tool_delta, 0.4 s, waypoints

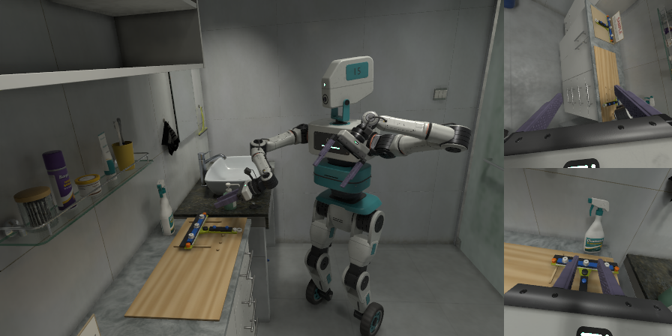R -192 599 1271, -91 40 10, 11 1 99, 46. L 272 430 1107, -65 71 -28, -75 -66 5, 128. Base. Camera 765, -2 33 94, 100 7 0

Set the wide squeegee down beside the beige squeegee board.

done
